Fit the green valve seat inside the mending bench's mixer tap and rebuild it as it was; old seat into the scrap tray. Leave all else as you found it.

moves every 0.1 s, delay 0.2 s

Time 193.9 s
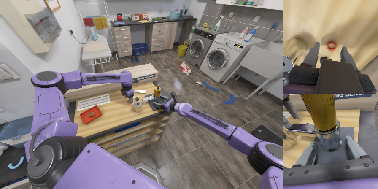C548 R533645363437539567573500569078e607593260 L478645363500600500446500584059e410567321 E526548

hold
L501506505500500500490
L500511507
L500516507
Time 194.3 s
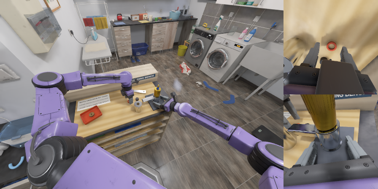C548 R533645363437539567573500569078e607593260 L478645363500600500446500584058e410568321 E526548

L500518505
L501514504
L501509503
hold
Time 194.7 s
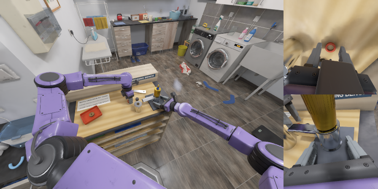C548 R533645363437539567573500569078e607593259 L478649364500600500446500584049e411569322 E526548

hold
hold
L500502503499500501473
hold
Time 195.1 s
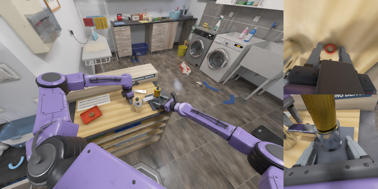C548 R533645363437539567573500569078e607593260 L478651364500600500446500584049e411569322 E526548

hold
L501502502
L501501502500499500492
L501496502
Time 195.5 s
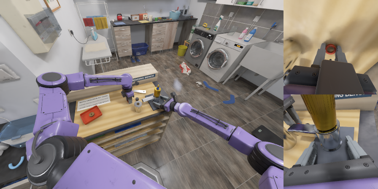C548 R533645363437539567573500569078e607593260 L478651364499600500446500584029e412569322 E526548

L502488503500498500500
L504473503499496500500
L507459503499494500500
L512447503499492500500e502483498
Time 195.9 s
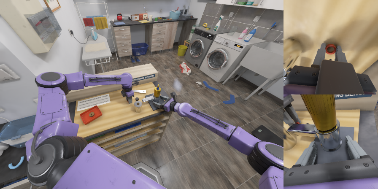C548 R533645363437539567573500569078e607593259 L479645364500600500444500583029e411567321 E526548

L518440504500490500500e507480500
L525438504500490500500
L531439504500490501500
L538442504499490501500
